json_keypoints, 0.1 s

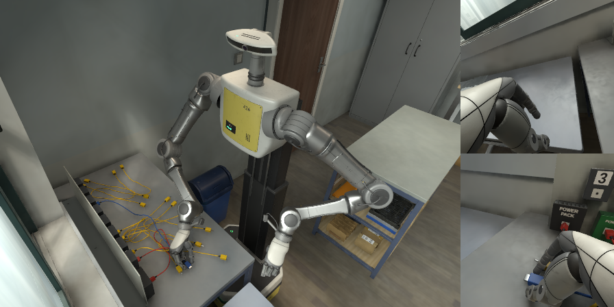R 485 105 17, -4 50 -86, 100 8 -1, 11, tips 15 31 135, 16 68 135, 7 47 80, -11 43 71. L 300 370 117, 9 -15 -98, -86 -50 0, 18, tips 15 -27 135, 16 -75 136, 7 -47 80, -11 -43 72. Base. Camera 845 701 1146, -55 -57 -61, -74 67 4
{"right": {"points": [490.3, 44.4, 120.7, 469.5, 103.5, 17.2, 500.4, 105.9, 17.0], "thumb": [15.2, 30.6, 135.0], "index": [16.5, 68.4, 135.4], "middle": [7.1, 47.2, 79.5], "ring": [-10.7, 43.1, 71.3]}, "left": {"points": [290.0, 388.2, 235.2, 284.0, 360.3, 117.1, 316.8, 379.4, 117.1], "thumb": [14.6, -26.7, 134.7], "index": [16.4, -74.5, 135.5], "middle": [6.6, -47.2, 80.3], "ring": [-10.7, -43.4, 71.5]}, "base": [0.0, 0.0, 0.000]}

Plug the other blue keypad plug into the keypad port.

{"right": {"points": [491.1, 44.4, 117.9, 476.5, 103.7, 14.2, 496.4, 105.2, 14.1], "thumb": [16.1, 37.8, 134.0], "index": [16.5, 63.4, 135.4], "middle": [7.1, 47.3, 79.2], "ring": [-10.7, 43.2, 71.2]}, "left": {"points": [290.7, 388.0, 235.2, 284.7, 360.4, 117.1, 317.3, 379.4, 117.0], "thumb": [15.0, -26.7, 134.7], "index": [16.2, -74.2, 135.5], "middle": [6.5, -47.4, 80.6], "ring": [-10.6, -43.4, 71.6]}, "base": [0.1, 0.0, 0.000]}
